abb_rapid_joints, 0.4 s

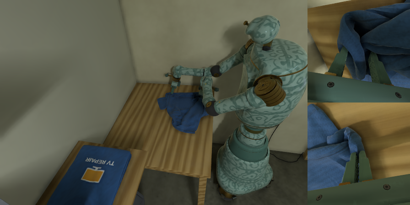R joints 46 8 -9 56 48 -96 31, 624 -240 33, 27 14 -95, 4 -99 -13, 4. L joints 55 -9 -84 77 67 -77 -96, 362 -209 51, 9 -44 -90, 37 85 -38, 40. Torso joints 367. Base. Camera 322 1033 1042, 27 -71 -64, -96 -26 -12
T_ROB_R: MoveAbsJ [46.2,7.6,-9.1,56.2,47.6,-95.5,30.8], vmax, fine, tool0;
T_ROB_R: g_MoveTo 3.9;
T_ROB_L: MoveAbsJ [54.9,-8.8,-84.4,76.8,67.4,-76.7,-95.7], vmax, fine, tool0;
T_ROB_L: g_MoveTo 40.4;
Set_torso [367.5];
Set_base [0.0,0.0,0.0];

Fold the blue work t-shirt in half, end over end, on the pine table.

T_ROB_R: MoveAbsJ [46.2,7.6,-9.1,56.1,47.6,-95.5,30.7], vmax, fine, tool0;
T_ROB_R: g_MoveTo 0.0;
T_ROB_L: MoveAbsJ [57.6,-5.3,-83.1,85.5,71.5,-83.0,-90.1], vmax, fine, tool0;
Set_base [0.0,0.1,0.0];
